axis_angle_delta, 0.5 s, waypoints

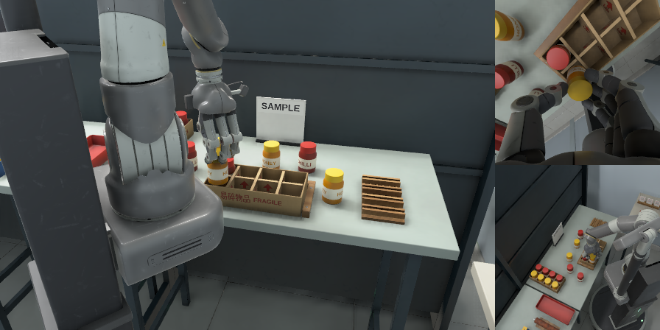R 298 200 139, 0 -8 -100, -6 -100 8, 39, tips 0 -28 175, 30 20 176, 0 35 179, -30 20 176. Camera -133 -603 591, 48 74 -48, 83 -55 -1

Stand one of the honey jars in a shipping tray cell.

position: 0.0 0.1 -3.6; rotation: 0.83 -0.56 -0.05 0.1; gripper: 2.5; thumb: 0.0 1.0 -0.2; index: 0.0 0.0 -0.1; middle: 0.0 -1.8 -0.5; ring: 0.0 0.0 0.0
